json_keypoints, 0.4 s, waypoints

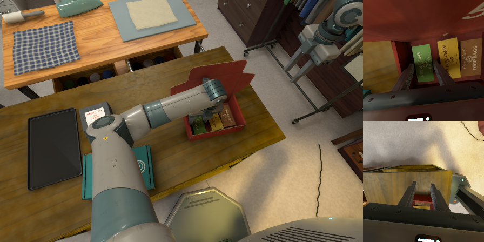R 568 -328 241, 0 0 -100, -100 -1 0, 44. L 535 25 30, 9 5 -99, 2 -100 -5, 60. Base. Camera 215 211 781, 40 -14 -91, -21 -98 5
{"right": {"points": [568.2, -328.0, 361.1, 599.8, -327.7, 241.0, 536.2, -328.2, 241.1]}, "left": {"points": [523.8, 18.5, 149.1, 535.3, -15.4, 27.8, 533.7, 64.7, 31.7]}, "base": [0.0, 0.0, 0.000]}

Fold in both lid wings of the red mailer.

{"right": {"points": [569.7, -324.1, 361.0, 601.4, -323.7, 241.0, 537.7, -324.2, 241.1]}, "left": {"points": [519.5, 28.4, 258.7, 528.9, -6.0, 137.3, 534.8, 74.0, 141.7]}}
